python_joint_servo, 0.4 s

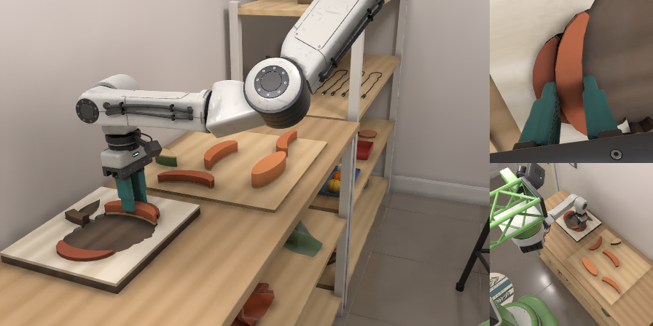R joints -70 42 67 69 -37 -92 11, 770 252 51, -6 0 -100, 1 100 0, 27. Torso joints 536. Base. Camera 106 981 540, 44 -81 -39, -88 -47 -2
arm.servo_j([-1.215, 0.737, 1.166, 1.199, -0.654, -1.607, 0.195])
arm.gripper.move(0.027)
torso.move(0.536)
base.move(0.000, 0.000, 0.000)

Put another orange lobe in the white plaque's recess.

arm.servo_j([-1.245, 0.709, 1.172, 1.230, -0.641, -1.565, 0.201])
arm.gripper.move(0.000)
